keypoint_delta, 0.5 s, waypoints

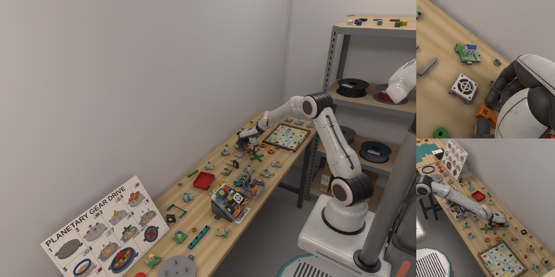R 172 998 1379, 0 100 -1, -79 1 61, 13, tips 24 42 155, 25 92 157, 9 62 106, -14 57 93, -31 55 84. Base. Camera 1004, -4 54 84, 100 8 0

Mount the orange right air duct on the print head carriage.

R500500500491500507509500493t500506500i501490500m500500500r500500499l501501500
